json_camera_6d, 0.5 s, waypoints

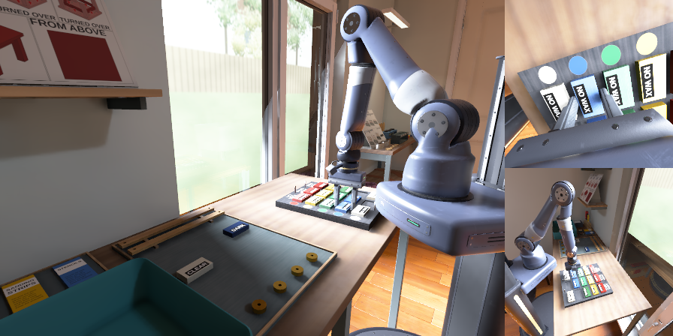R 318 126 938, 1 97 24, -79 -14 59, 45. Base. Camera 395, -1 -97 -24
{"arm": {"position": [0.318, 0.126, 0.938], "rotation": [-0.610, 0.191, -0.769, -0.792, -0.139, 0.594], "gripper": 0.045}, "base": [0.000, 0.000, 0.000]}

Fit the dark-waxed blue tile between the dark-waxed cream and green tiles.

{"arm": {"position": [0.299, 0.097, 0.923], "rotation": [-0.610, 0.190, -0.769, -0.792, -0.140, 0.594], "gripper": 0.045}, "base": [0.000, 0.000, 0.000]}
